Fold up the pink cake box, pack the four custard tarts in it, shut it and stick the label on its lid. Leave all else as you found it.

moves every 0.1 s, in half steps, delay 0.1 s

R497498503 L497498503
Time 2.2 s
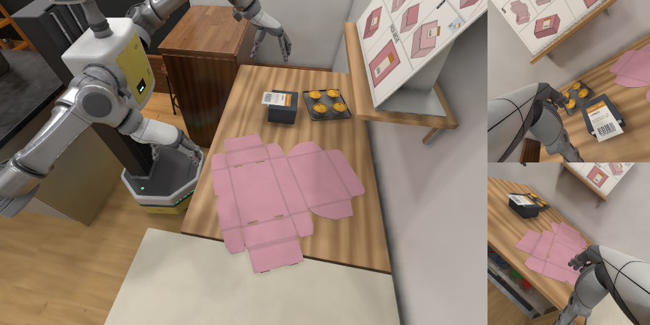C554 R449625348500600500600500495104t509490633i525612635m507613635r489613631e352615315 L521609448500600500400500505104t509510633i525388635m506387635r489387631e464566531

B500497498
B501488494
B503476488
B504463481
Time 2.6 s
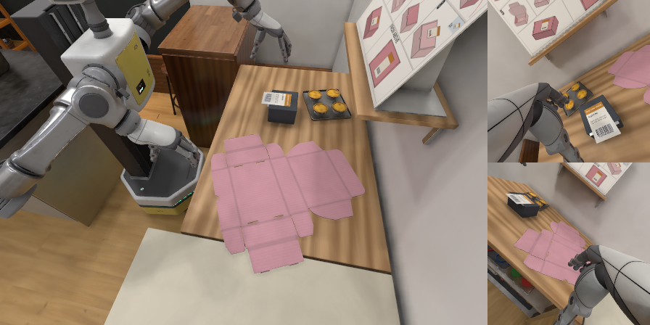C554 R447625343500600500600500494104t509490633i525612635m507613635r489613631e350615310 L521609442500600500400500506104t509510633i525388635m506387635r489387631e466566525

B505453476
B506445472
B506440469
B506437467
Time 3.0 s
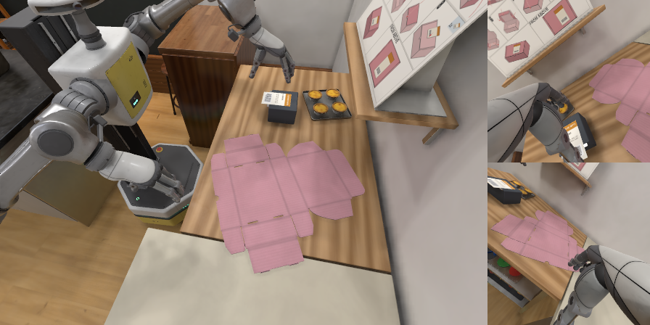C554 R438625313500600500599500486104t509490633i525612635m507613635r489613631e338615289 L519609406500600500401500514104t509510633i525388635m506387635r489387631e470566494

B506438468
B506440469
R499496504 B505445471
B505453475
